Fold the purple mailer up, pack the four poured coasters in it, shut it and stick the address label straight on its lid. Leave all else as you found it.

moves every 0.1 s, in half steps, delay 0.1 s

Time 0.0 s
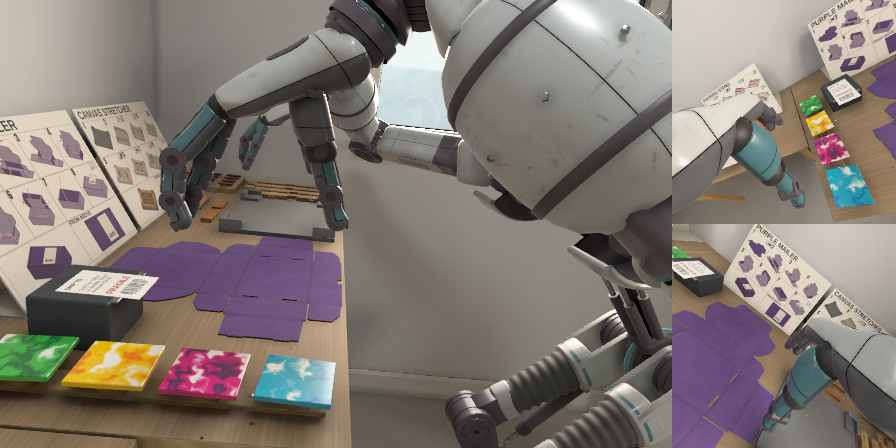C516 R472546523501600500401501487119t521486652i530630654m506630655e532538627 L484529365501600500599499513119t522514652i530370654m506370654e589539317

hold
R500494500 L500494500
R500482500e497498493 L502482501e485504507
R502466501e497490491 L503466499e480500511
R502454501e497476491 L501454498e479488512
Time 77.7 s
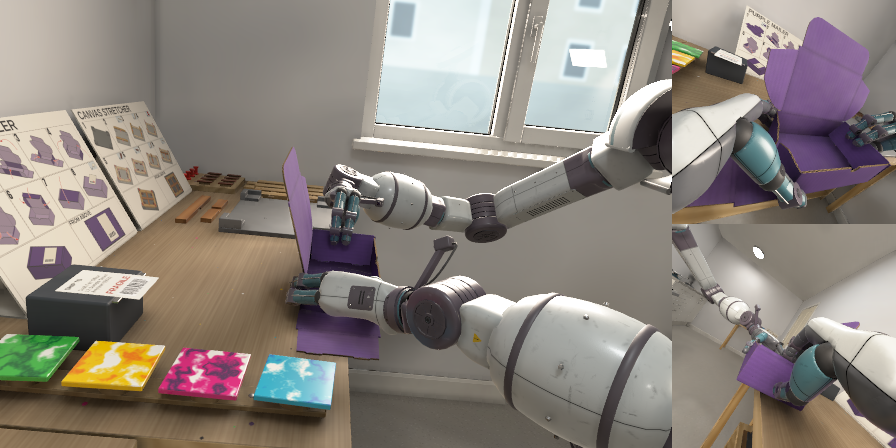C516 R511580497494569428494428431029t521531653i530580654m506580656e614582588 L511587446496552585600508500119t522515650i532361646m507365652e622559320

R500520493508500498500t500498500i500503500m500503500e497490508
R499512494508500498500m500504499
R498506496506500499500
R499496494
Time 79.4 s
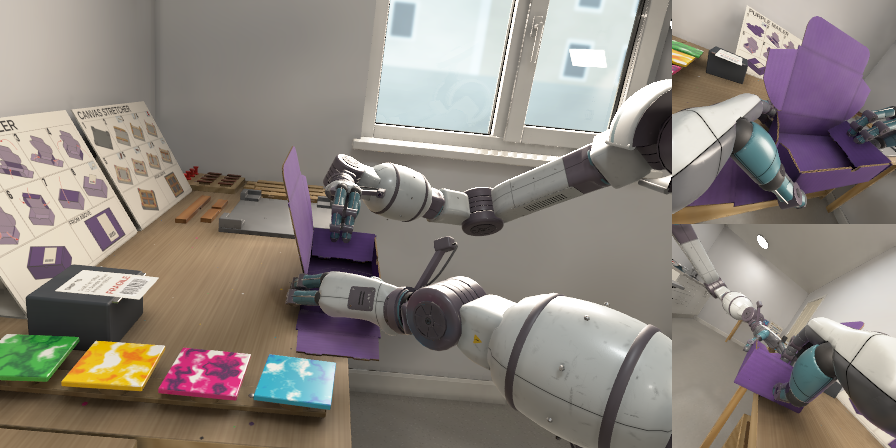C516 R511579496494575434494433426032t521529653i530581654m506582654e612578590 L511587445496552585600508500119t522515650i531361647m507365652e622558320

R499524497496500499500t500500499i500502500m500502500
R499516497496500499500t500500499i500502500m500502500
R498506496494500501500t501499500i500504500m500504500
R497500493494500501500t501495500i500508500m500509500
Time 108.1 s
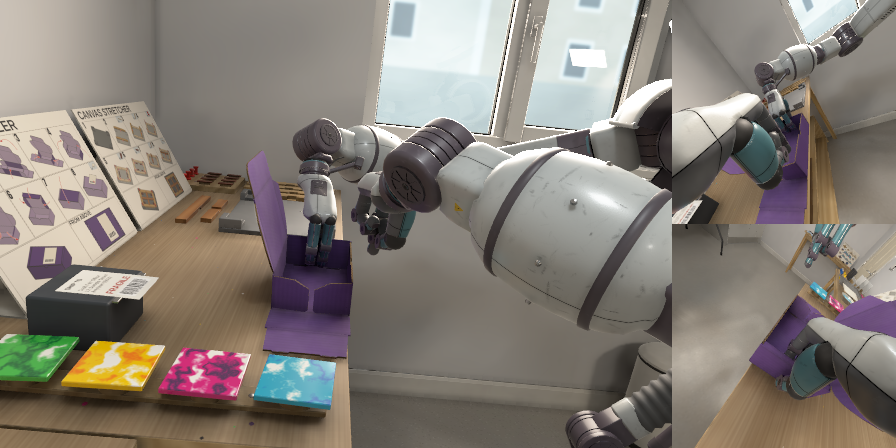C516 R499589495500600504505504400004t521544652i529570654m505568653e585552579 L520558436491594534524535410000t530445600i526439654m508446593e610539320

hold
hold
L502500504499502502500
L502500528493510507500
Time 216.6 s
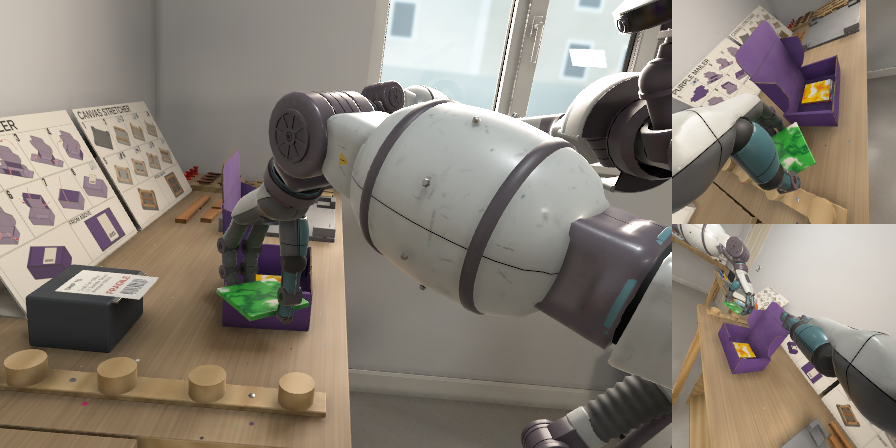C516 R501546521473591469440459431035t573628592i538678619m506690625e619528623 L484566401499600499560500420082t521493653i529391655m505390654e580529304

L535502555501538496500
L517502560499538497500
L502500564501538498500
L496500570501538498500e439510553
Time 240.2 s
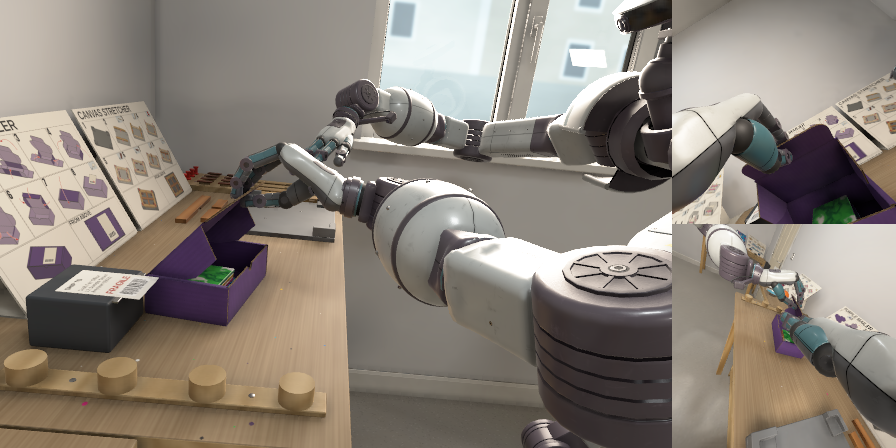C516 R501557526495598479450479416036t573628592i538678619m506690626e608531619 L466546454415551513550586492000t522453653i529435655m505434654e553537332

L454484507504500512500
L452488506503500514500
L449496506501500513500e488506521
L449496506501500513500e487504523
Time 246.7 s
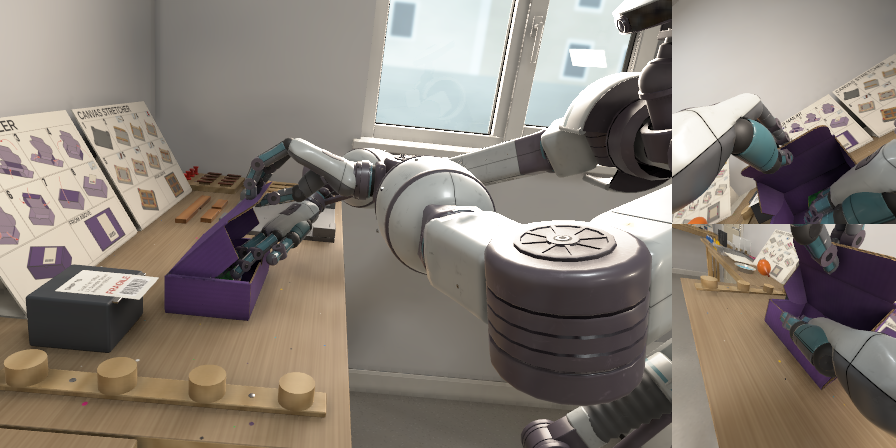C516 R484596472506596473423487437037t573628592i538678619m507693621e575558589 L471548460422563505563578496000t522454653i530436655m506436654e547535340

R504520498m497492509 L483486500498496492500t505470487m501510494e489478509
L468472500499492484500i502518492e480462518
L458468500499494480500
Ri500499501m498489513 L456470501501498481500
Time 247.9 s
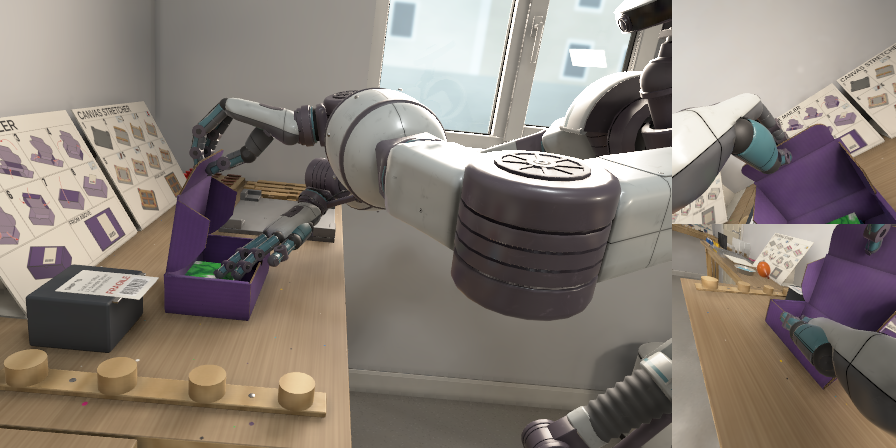C516 R485596472504596471423485438037t573628592i538677620m506693621e576559590 L448536461434575502575566498000t521453653i529436655m506435655e540523348

Rm499485516 L470522498501500520500
Rm499485516 Lt506472488m502513493
hold
Rm499485516
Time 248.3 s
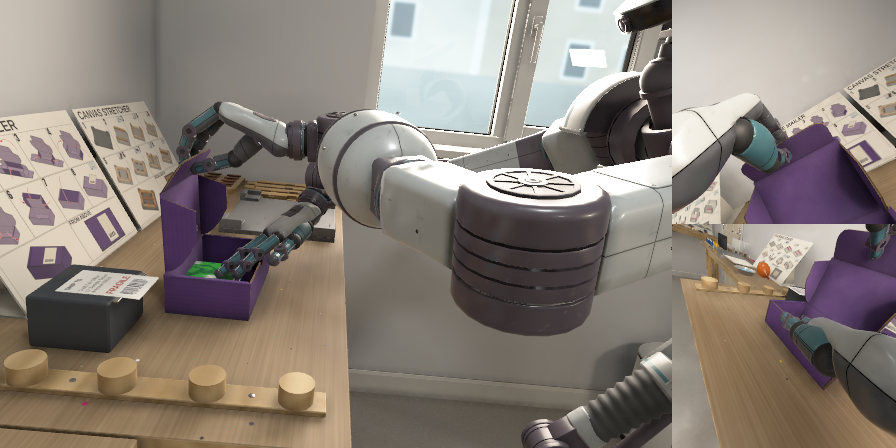C516 R485596472504596471423485438037t573628592i538677620m506692623e576559590 L443537461426567502567574498000t521451652i529435655m505434655e540527349

Rm499484516 L491516499501500503500
L487522498499500512500
Rm499483517 L481530499500500524500
Rm499481518 L481536499501498530500
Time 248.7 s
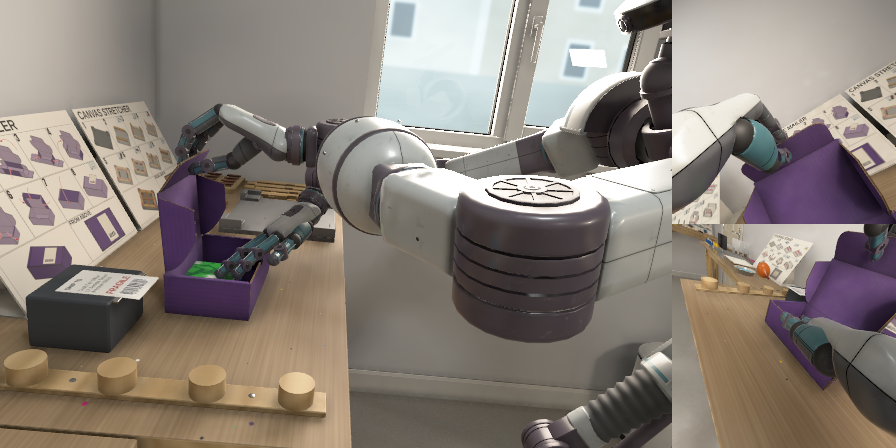C516 R485596471504596471423485438036t573628592i538677620m506692623e576559590 L442538461420560503560580498000t521451652i529434655m506434655e541530349

L481540499501498530500e506542509
Rm499480518 L483544500501500527500
L486544500500500524500
L491534499
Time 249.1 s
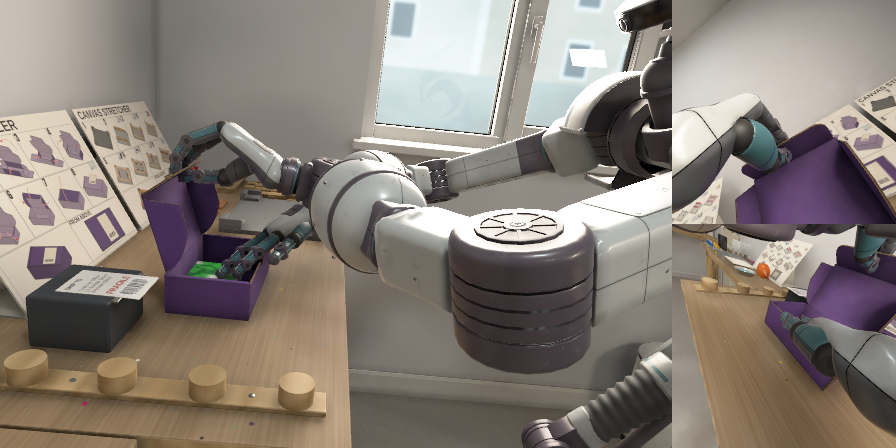C516 R485596471503596471423484438035t573628592i538677620m507689625e576559590 L439542461410544503544590499000t521451652i529435655m506434655e541536351

Rm498481518
Rm498482517 L497512501500500500500
L498512499
Rm498481518
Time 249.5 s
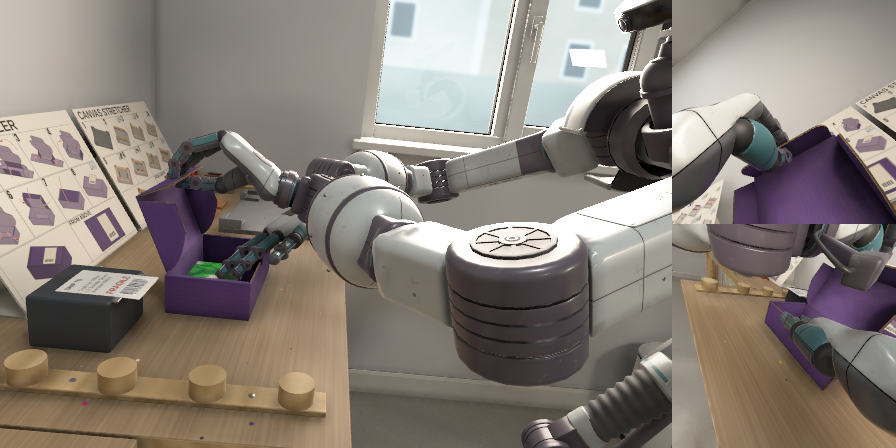C516 R485596471503596471423484438035t573628592i538677620m507689625e576559590 L438544461408540503540592499000t521452653i529435655m506434655e542540351

Lt505479492i500516493m501510495
Rm497481518 L498514499t502493498i500506498m500503498
L498516499501500496500t500501500i500499500m499500500
L498516499m500499500
Rm497482517 L500514500499500494500
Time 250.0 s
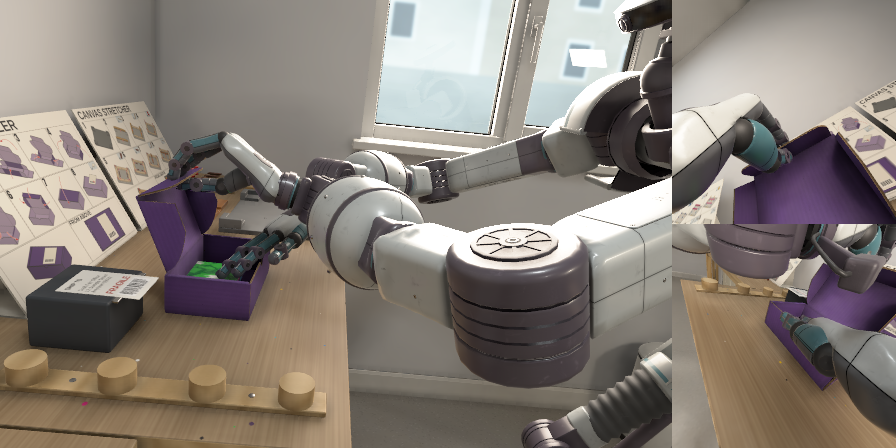C516 R485596471503596471423484438035t573628592i538677620m507689626e576559590 L438544461409541503541591499000t521453653i529433655m506433655e542540351

L500516500499500494500t500501500i500501499m501500499
L500514500501500496500t500503500i500499499m500499499
L500514500501500496500t500507500i500491500m500493499
L498514499499500494500t500510500i500487499m500489499
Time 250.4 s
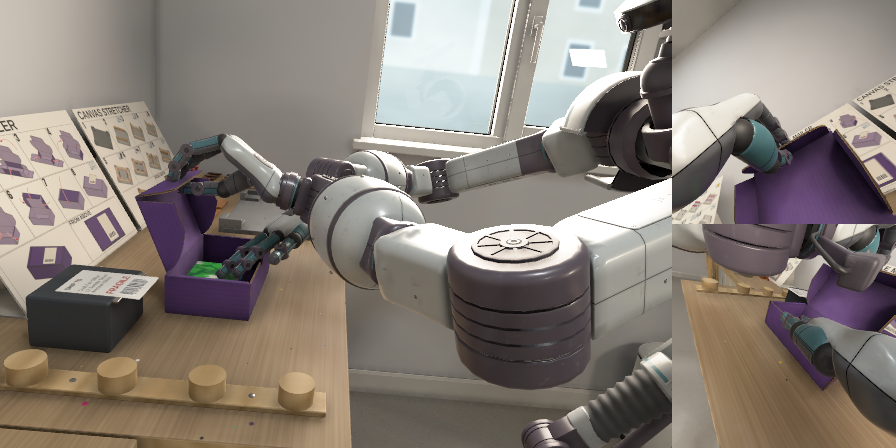C516 R485596471503596471424483438035t573628592i538677620m507689626e576559590 L439546461410543503543590499004t521454653i529429656m506429656e542540351

L498514499t500511500i501486498m500488498
L500512500501500496500t500507500i501492497m500492498
L500512500501500496500t500502500i501497498
Rm497482517 L500512500501500496500i501501499m500501499e498494499
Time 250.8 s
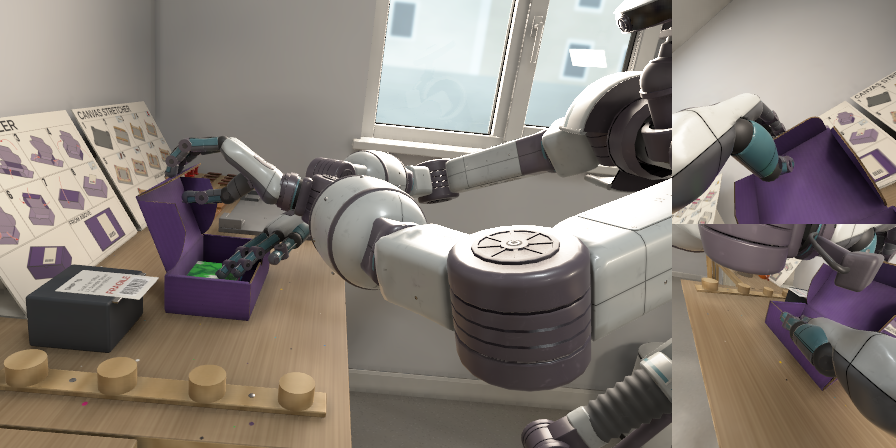C516 R485596471503596471424483438035t573628592i538677620m507689626e576559590 L440547461411546503546589499032t521466653i530413653m506413654e542540351

L501512498501500496500i501503500m500503499
L501508498501500496500i500504502m500504501
Rm496482516 L500508500499500494500t500498500i499496502m500498501
L500512500498500492500t501487497i499503500m500501500
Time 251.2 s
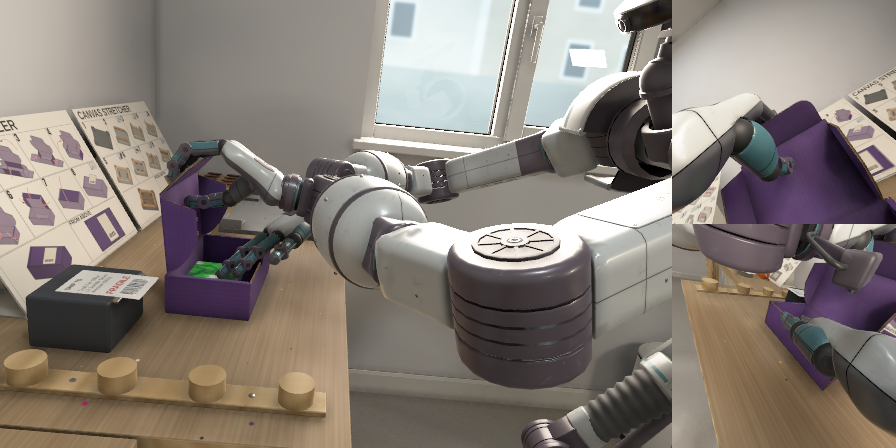C516 R485596471503596471424483438035t573628592i538677620m507689626e576559590 L440549461412548503548588499029t521465653i530415654m506416653e542540351

L498514499498500492500t503477493i500511497m500505498
L498516499500500493500t503475491i500515495m500508497
Rm497483516 L500516500500500493500t502480493i500515496m500509497
Rm497483516 L497518501500500493500t502484495i499513497
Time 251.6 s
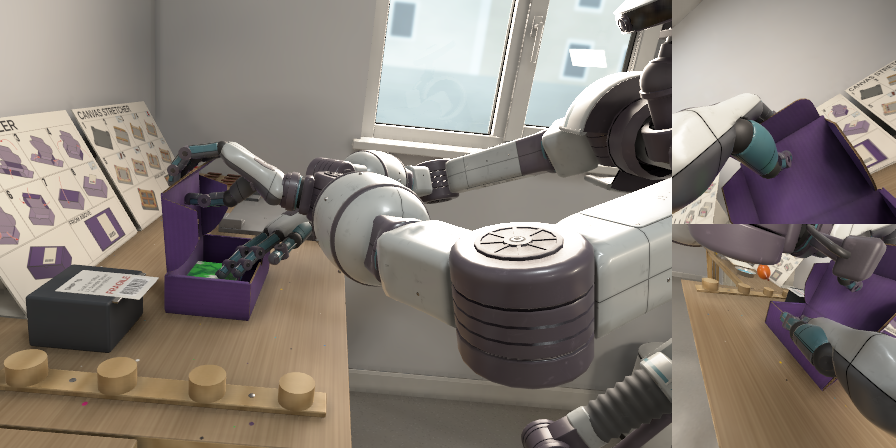C516 R485596471503596471424483438035t573628592i538677620m506689626e576559590 L441550461415553503553585498017t522453650i530416654m506415654e542539350

L494516501t502488496m500507498
Lt501492498i500510498m500505499
Lt501497499i500508498m500504499
Lt501500501i500506499m501502500
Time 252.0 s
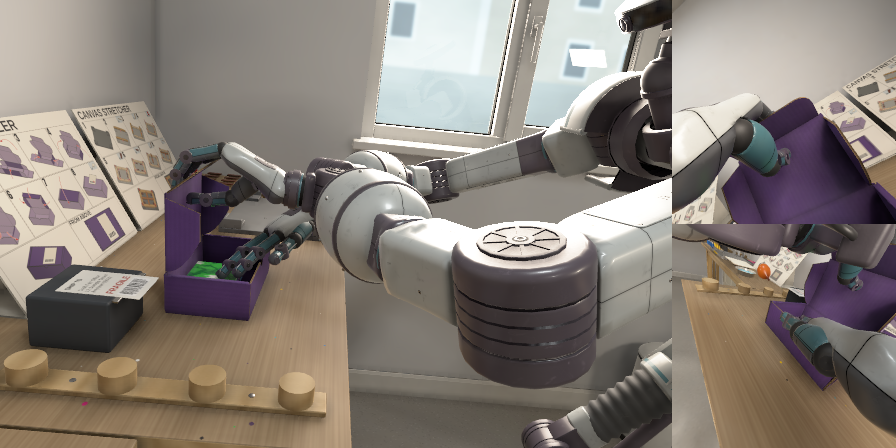C516 R485596471503596471424484438035t573628592i538677620m506689626e576559590 L442551461417556503556583499012t522450649i530416654m506417654e542539350

L493512500t500501501i500504500m500501500
L493496500t500501500i500501500m500501500
L493478500t500500499i500501500m500500499e496482499
L497460501t500500499i500499499e494472498
Rm497483516 L510452500i500498500m500499500e496474495
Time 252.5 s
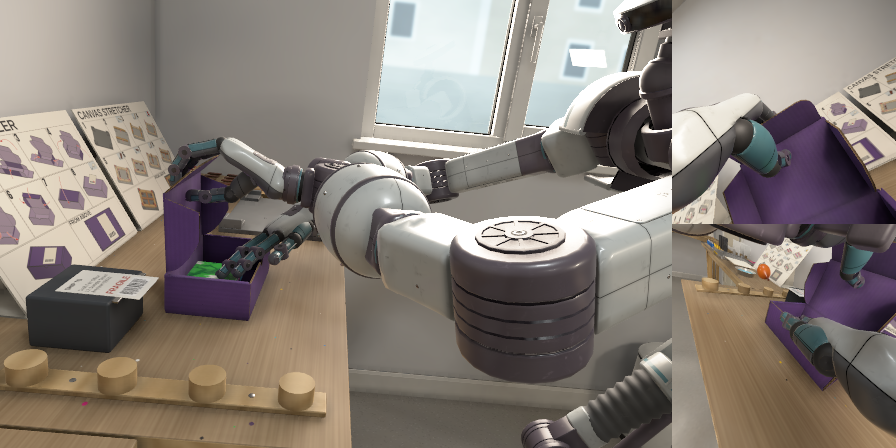C516 R484596471503596471424483438035t573628592i538677620m507689626e576559590 L441546461417555503555583499013t522451649i530416654m506417653e542536350

L530456499t500502501i500498500m500498501e501480488
L546460497t499511503i500496501m500496501e503484485
L554464499t500512502m500497500e505486482
L553466497499500497500t500513502i500498500m500499500e505484486
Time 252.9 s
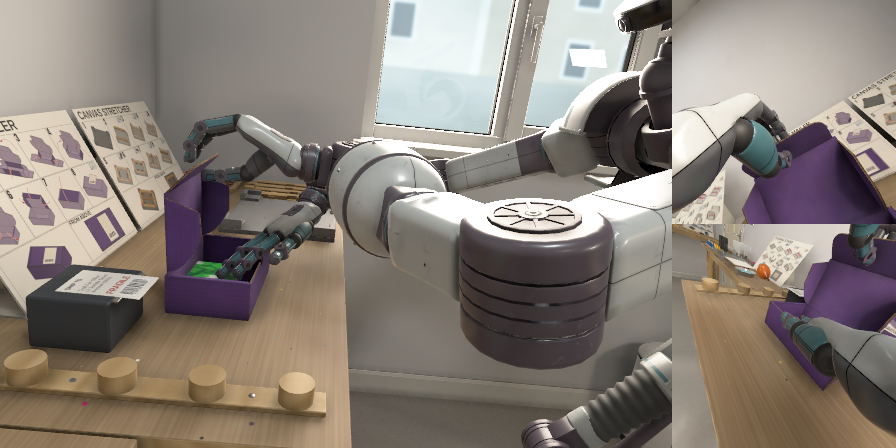C516 R485596471503596471424483438035t573628592i538677620m507689626e576559590 L449538460417555503555583499023t521457651i530412654m506414654e542533347

L536458498500498490500t500509501i500501500e498472492
R502518501 L514454497499498480500t500506501e493460495
R497504505m497484516 L498460499499500470500t500504501i500502500e491456503
R494488508 L489470498498500464500e489452505
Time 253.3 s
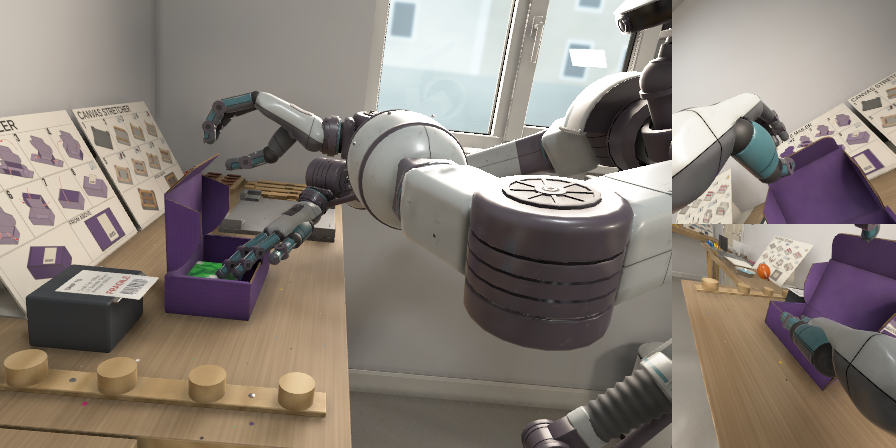C516 R484595472504596471424484437034t573628592i538677620m507688628e576559590 L456528460424566502566576498035t521469653i530413654m506414654e541525345

R494476508 L488478496499500463500e490452508
R497470508506500492500m496486512 L488480499499500463500
R502478511502498504500m497493506 L487478501499500463500
R504488515496496519500m499500500 L483482500499502463500
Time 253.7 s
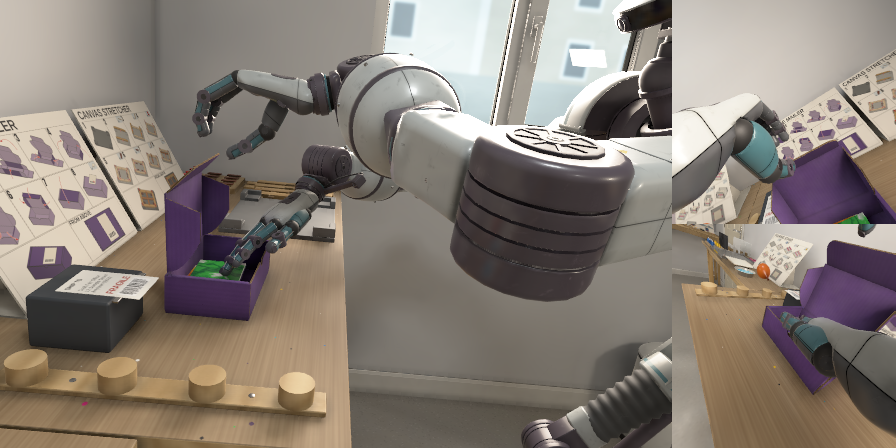C516 R484590473506596473424487437028t573628592i538677620m504674641e574556590 L454525459442582501582558498035t521470653i530414654m506414654e540518347

R500492514491496528500m502511490 L474484502499500466500e487462523
R494494508490496529500m503514487 L469484503499500466500
R486494503490498529500m502509491e530512516 L463488501499500463500
R481494499488500531500m501505494e526514511 L461494500499500463500
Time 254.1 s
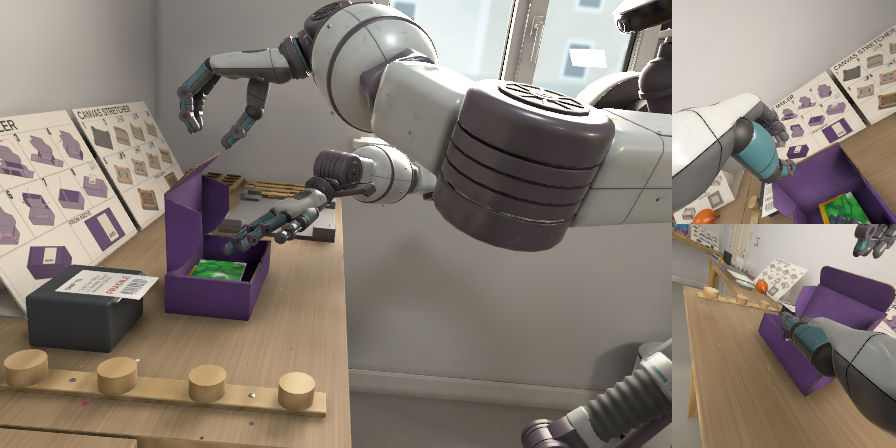C516 R482588475487594467430468436034t573628592i538677620m506686630e581558595 L450522460466594501594534497035t521470653i530414654m506414654e537510353

R476494496488502531500 L463502501499500466500
R470492494488502531500 L467506502499500466500
R464490492486504531500 L468512500499500466500
R465492491487504530500 L471516500498500467500
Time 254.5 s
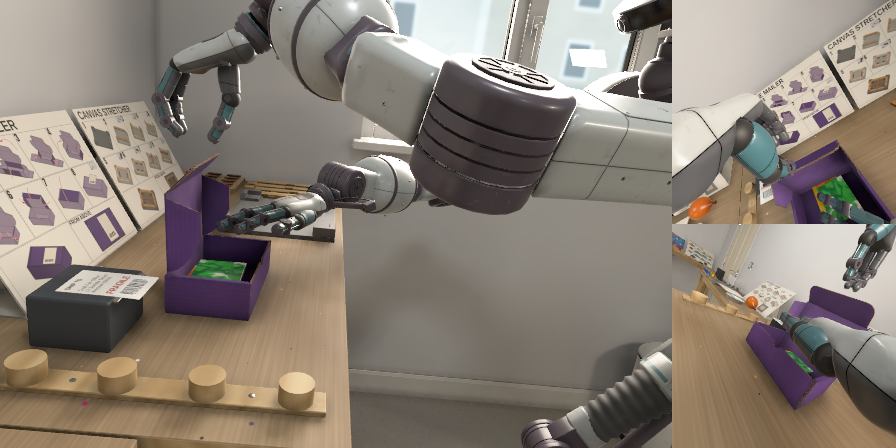C516 R475585474467585460439448440035t573628592i538677620m506689626e585562595 L443523460493600500600507497035t521470653i530414654m506414654e533505363

R477496494492502519500 L483510500499500480500
L494502501
hold
hold
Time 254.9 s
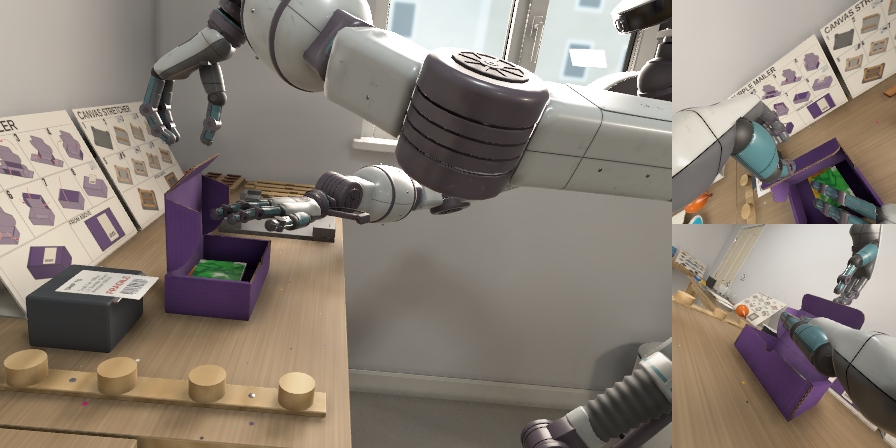C516 R471584473457579456445439444035t573628592i538677620m506689626e587566593 L441525460505600500600495497035t521470653i530414654m506414654e530504370

hold
hold
hold
R500502500 L499502502
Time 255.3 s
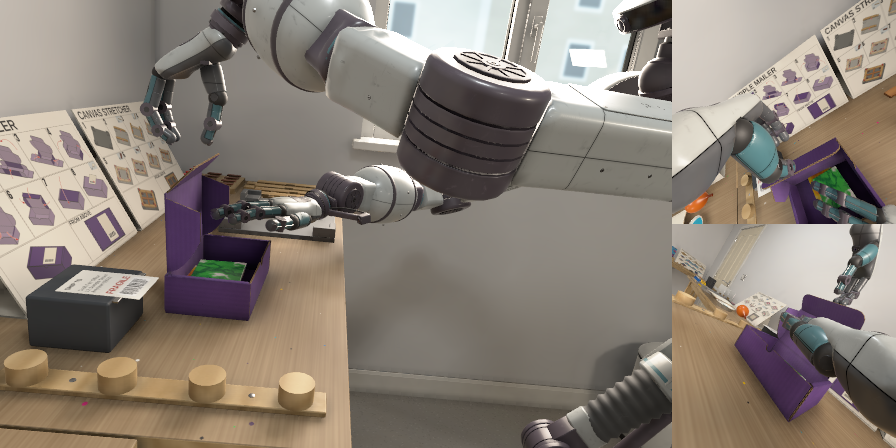C516 R471584473457579456445439444035t573628592i538677620m506689626e587567593 L441525460505600500600495497035t521470653i530414654m506414654e530504370

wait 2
L500500500
hold
R487498501 L493506500
R468492500500502500500 L477516501500502500500
R456490501 L469530503e498504511
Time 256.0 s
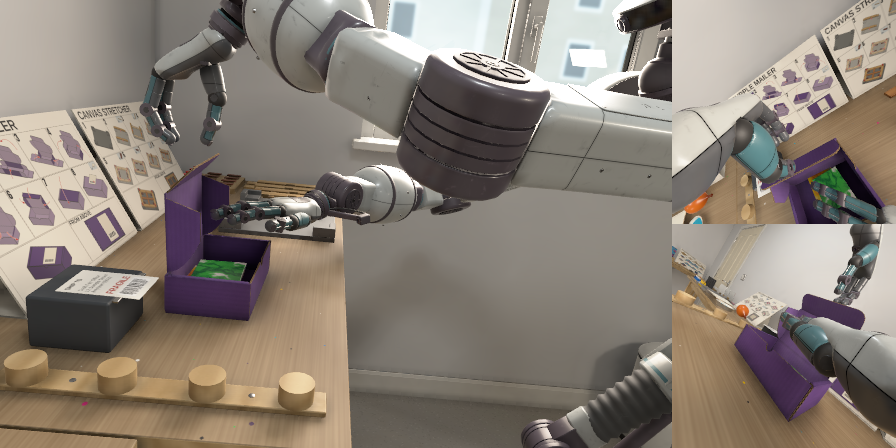C516 R470584473457579456445439444035t573628592i538677620m506689626e586566593 L440525460505600500600495497035t521470653i530414654m506414654e530504371

R450492502500502500500 L477540501e497512508
R460492502 L496536499500500500500e501518496
L513528499
L521522498
